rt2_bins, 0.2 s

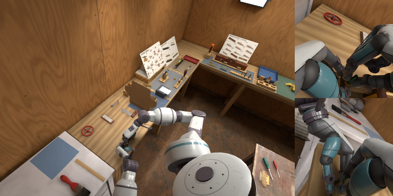R 380 -464 66, 17 10 -98, 80 56 19, 0, tips 22 49 153, 24 71 154, 9 56 79. L 382 -452 33, -35 -76 -55, -94 30 18, 9, tips 21 -45 152, 31 -78 155, 6 -72 155. Base. Camera 370 128 1191, -11 -69 -72, -99 5 11

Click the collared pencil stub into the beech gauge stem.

0 129 128 124 128 128 128 255 128 128 128 128 128 128 128 128 128 128 128 130 128 128 128 255 129 125 126 128 131 126 128 131 127 128 128 128
